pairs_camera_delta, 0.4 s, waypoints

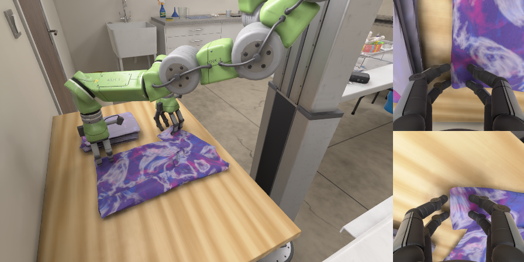R -113 -12 901, 1 83 55, 84 29 -46, 38, tips 19 -27 147, 18 27 147, -18 28 147, -18 -27 147. L -322 90 746, 0 84 54, 50 47 -73, 29, tips 19 23 146, 18 -23 147, -18 -23 147, -18 23 147. Base. Camera 518, 1 -82 -57

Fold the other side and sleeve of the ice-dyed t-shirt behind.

R: position x=+0 y=+2 z=+2 rotation rx=+0.0 ry=-0.5 rz=-0.1 grip=-2 thumb thumb_x=+0 thumb_y=+2 thumb_z=+0 index index_x=+0 index_y=-2 index_z=+0 middle middle_x=+0 middle_y=-3 middle_z=+0 ring ring_x=+0 ring_y=+2 ring_z=+0 | L: position x=+0 y=+3 z=+1 grip=-2 thumb thumb_x=+0 thumb_y=-2 thumb_z=+0 index index_x=+0 index_y=+2 index_z=+0 middle middle_x=+0 middle_y=+2 middle_z=-1 ring ring_x=+0 ring_y=-2 ring_z=+0 | base forward=+0 left=+0 turn_left=+0.0
